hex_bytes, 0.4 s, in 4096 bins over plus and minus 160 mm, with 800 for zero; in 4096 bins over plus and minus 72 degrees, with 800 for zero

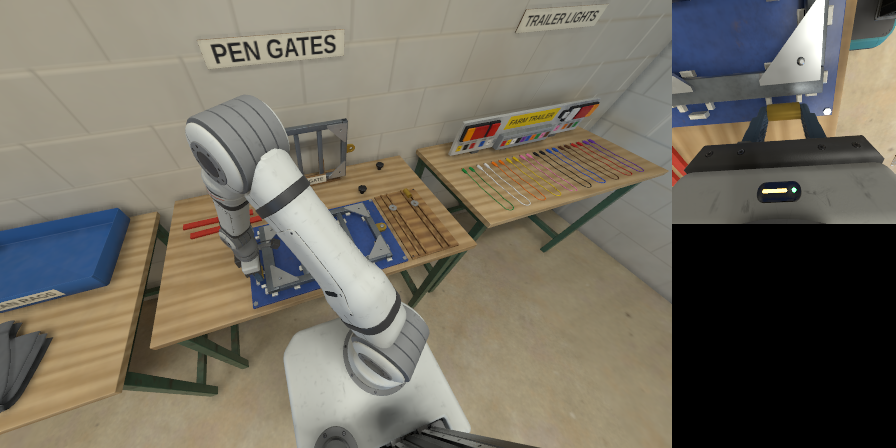R -267 708 363, 0 100 0, 31 0 -95, 45. Base. Camera 776, 0 78 63, 100 0 0

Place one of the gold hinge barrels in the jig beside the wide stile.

8007FD812800800800AEA800800800
